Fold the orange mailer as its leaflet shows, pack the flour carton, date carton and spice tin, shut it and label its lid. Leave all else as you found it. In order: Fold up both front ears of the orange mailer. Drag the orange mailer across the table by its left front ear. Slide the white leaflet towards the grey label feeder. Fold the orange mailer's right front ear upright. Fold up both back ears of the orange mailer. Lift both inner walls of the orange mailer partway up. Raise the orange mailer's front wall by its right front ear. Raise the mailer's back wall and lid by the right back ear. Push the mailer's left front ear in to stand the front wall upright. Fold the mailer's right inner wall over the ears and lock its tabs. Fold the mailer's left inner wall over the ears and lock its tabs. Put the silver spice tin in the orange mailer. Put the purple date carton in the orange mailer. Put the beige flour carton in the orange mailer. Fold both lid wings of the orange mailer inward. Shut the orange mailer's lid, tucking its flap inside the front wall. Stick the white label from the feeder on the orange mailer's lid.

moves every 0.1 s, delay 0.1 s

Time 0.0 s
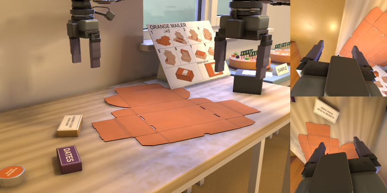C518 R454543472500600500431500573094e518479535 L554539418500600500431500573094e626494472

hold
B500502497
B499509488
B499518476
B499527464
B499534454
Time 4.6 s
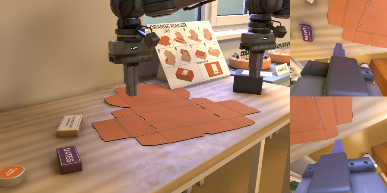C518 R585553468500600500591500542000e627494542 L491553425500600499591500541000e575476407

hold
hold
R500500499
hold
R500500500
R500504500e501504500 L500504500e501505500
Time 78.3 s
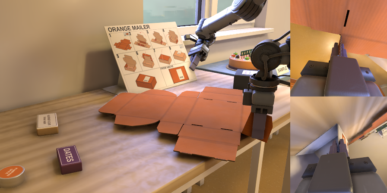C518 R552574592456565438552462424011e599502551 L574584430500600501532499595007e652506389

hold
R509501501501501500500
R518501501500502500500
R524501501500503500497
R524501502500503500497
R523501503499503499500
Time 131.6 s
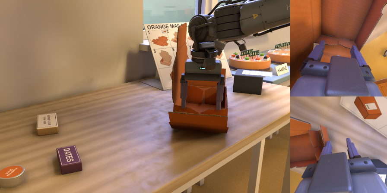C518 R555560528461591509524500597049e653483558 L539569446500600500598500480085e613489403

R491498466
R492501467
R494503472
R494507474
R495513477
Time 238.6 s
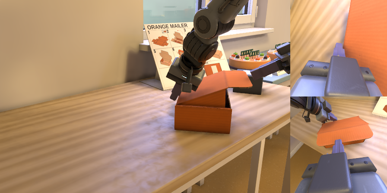C518 R577551462413547518520500598000e690479486 L522569471475581553589541481000e571456395

R494506500 L500500499
R495510501 L501500495500499500500
R495515501 L502500492500498500500
R491515502 L501500494
R485512503
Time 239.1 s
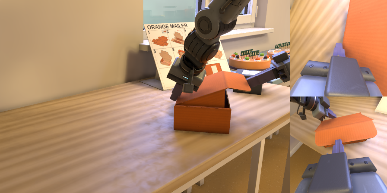C518 R575557462413547517520500598000e684479484 L521569469473580553590541483000e571456392

R481511505500500498500
R480510505499500495500
R481508505498500492500
R484506504498500488500
R486503503497500485500
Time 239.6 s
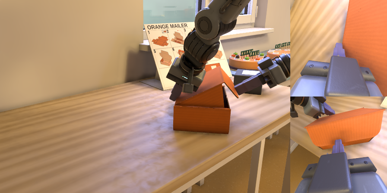C518 R566563464420558516519500598000e675480484 L521569469473580553589541483000e571456392

R487501503496500483500
R488499502496500483500e485500504
R490498502497500484500
R495499502498500490500
R497499501499500496500
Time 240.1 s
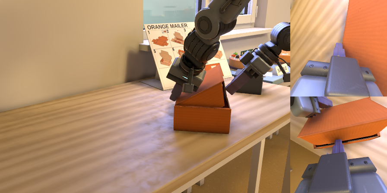C518 R562563465439578512519500598000e670479485 L521569469473581553590541483000e571456392

hold
hold
R498499500500500500500
hold
R498500500500500499500 L503501500500501500500
R499505501499499495500 L501501500501500506500
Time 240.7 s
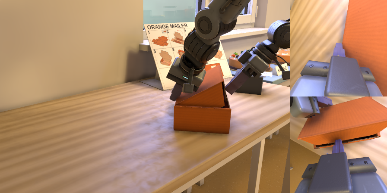C518 R562563465440579512519500598000e669479485 L521569469473580553589541483000e571456392

R499509500498499491500 L499500499503499512500
R501507500499499493500 L499500499503499515500
R503500500499499497500 L499500499503500515500
R507485505499500497500 L501500500502500509500
R508471510499500497500
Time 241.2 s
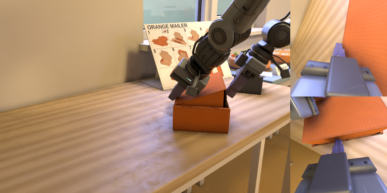C518 R563565465448585509518500598000e667479484 L520568469457571555579559486000e574459389

R497468516500500498500
R485475523
R477491522
R479509518
R487519509 L501500499
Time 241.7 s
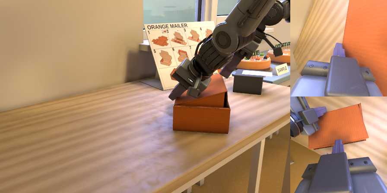C518 R557554475451586509518500598000e666480489 L520568468455570556578561486000e574460389

R497523502 L502497497
R504526499 L506489491
R503523499 L507482486
R501518499 L506483486500500501500
R501513499 L506488491
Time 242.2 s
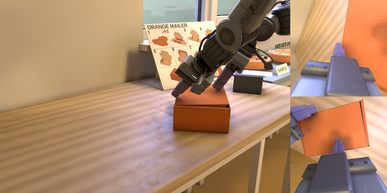C518 R556565476450586509518500598000e662479488 L522564465455570556578561486000e571457380

R501508500 L505494496
hold
L500500500
hold
hold
R504483501499501500526 L500478500501500499500
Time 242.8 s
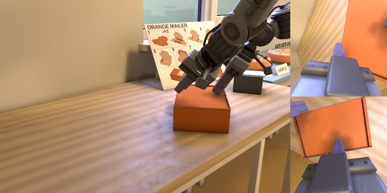C518 R555567476450586509518500598000e661479488 L524560463455570556577562486000e570455375

R508464504497502501500 L501458502501498498500e483476476
R515466509494505506500 L502460505503493494500e486479482
R525483517491509509500 L505473511505489490500
R533493520489511510500 L508482513505488488500
R532494521489511511500 L505485512506487489500
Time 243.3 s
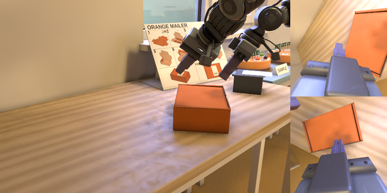C518 R562556480445583506526510596009e677481489 L525545465456571555583555497000e565447367

R531495521489511511500e545494503 L504486512506487489500
R531496520489511511500e542492504 L507487512506487488500
R530496520489511511500 L506485513506487488500
R531496520489511511500 L505486511505487489500
R531495520489511511500 L505486512505487489500
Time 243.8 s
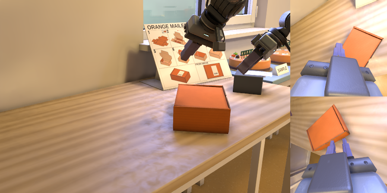C518 R579553491430571503540536584026e701477490 L528537472458574552591534524000e566448367

R531495521489511511500 L506486512506487489500
R531496521489511511500 L506486512506487489500
R531496521489511511500 L506486512505487488500
R531496521489511511500 L506486513505487488500
R531495521490511511500 L505487512505488490500
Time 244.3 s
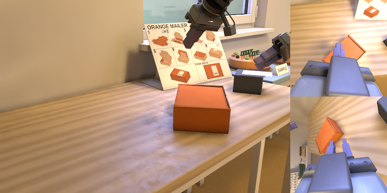C518 R598550504417555506546564562026e720469491 L532528479462578550586509551000e568451370

R532496521490511510500 L504492507504493494500
R532496521489511510500
R532495521489511511500
R532495522489511511500 L499500500500500500500
R532496522489511511500
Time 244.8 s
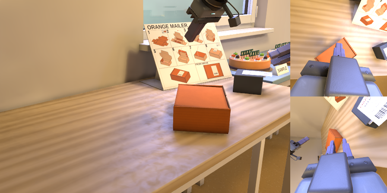C518 R614547515410541513543581539026e728463489 L533525481464578550581500559000e569452371

R532496522489511511500
R532496521489511510500
R532495522490511510500
R532496522490511511500
R531497522489511511500
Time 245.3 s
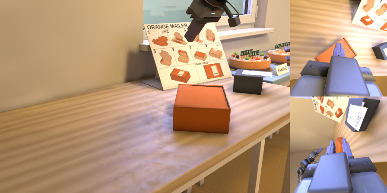C518 R634544528407525526529595510026e732459484 L533525481464579550581500559000e569452371

R522504521491509509500
R511510519493507507500
R503508513496505504500
R501504506498502502500
hold
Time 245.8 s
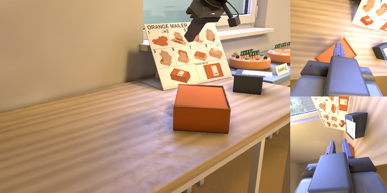C518 R642547537408517536516598494026e729462484 L533525481464578550581500559000e569452371

hold
hold
hold
R500501500 L500501500
R500506500e501505500 L500505500e497503501
R500513500e501513500 L501513500e497511501
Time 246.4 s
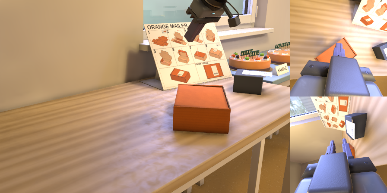C518 R642547538408517536516599494026e728462485 L533526481464578550581500559000e569452371

R500520500e500519500 L500520500e499519501
R500522500e499521500 L500523500e501522501
R500521500e500520500 L500521500e500521501
R500515500e502516498 L500515500e499517500
R500507500e502508498 Le499509500
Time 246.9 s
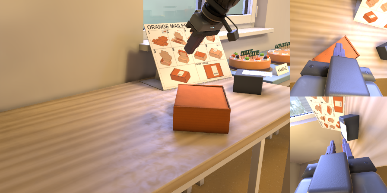C518 R642559538408517536516599494026e728474485 L533537481464579550581500559000e568463371

Re501501499
hold
L500501500
hold
R497502501500501500500
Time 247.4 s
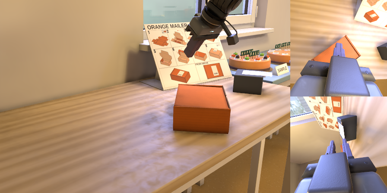C518 R642559538408517536516599494026e728474485 L533537481464578550581500559000e568464371

R484511504
R470520508500502500500
R466520510
R471514509500502499500
R478508509
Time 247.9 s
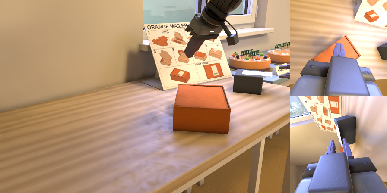C518 R631566541409517538515599493026e719481488 L533537481464578550581500559000e568464371

R483503507
R490501505
hold
hold
R500500500500500500474
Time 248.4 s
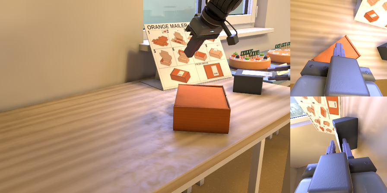C518 R624568544410518539516598493026e713484489 L533537481464578550581500559000e568464371

hold
hold
hold
hold
hold
hold
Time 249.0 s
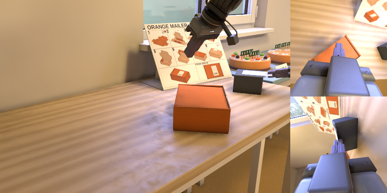C518 R624568544410517539516599493002e713484490 L533537481464579550581500559000e568464371

hold
R501502499
R505494497
R510482495
R517470492
